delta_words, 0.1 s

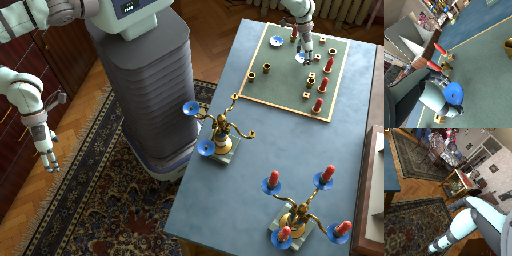R -443 921 456, 0 100 -1, 16 -1 -99, 81, tips 12 -8 104, 17 86 105, 4 87 105. L 381 1201 1008, 1 100 0, -33 0 94, 52, tips 13 -6 104, 20 -71 105, 5 -72 105. Base. Camera 1258, -5 87 50, 100 6 0

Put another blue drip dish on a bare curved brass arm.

R right 0 tipaway 0t500500500i500501500m500500500 L left 22 up 28 near 37 tipleft 1 close 14t500496500i500501500m500501500 B500500500
